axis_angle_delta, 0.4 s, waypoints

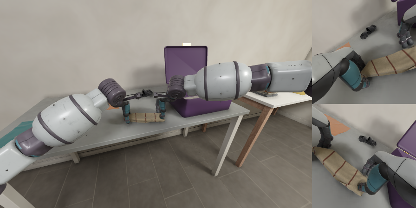R 845 -219 828, 5 8 -100, 100 -4 4, 41, tips 21 28 153, 30 89 155, 6 89 154. L 859 -16 828, 4 -7 -100, -100 4 -4, 41, tips 22 -27 153, 30 -89 154, 6 -88 155. Base. Head -16 28. Camera 279 -25 1212, 85 -24 -47, -28 -96 0

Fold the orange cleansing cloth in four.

right position: 0.0 -0.3 0.3; gripper: 4.2; thumb: 0.0 -0.1 0.0; index: 0.0 0.0 0.0; middle: 0.0 0.1 0.0
left position: 0.1 0.3 0.2; gripper: 4.2; thumb: 0.0 0.0 0.0; index: 0.0 0.0 0.0; middle: 0.0 -0.1 0.0
base: 0.0 0.0 0.0
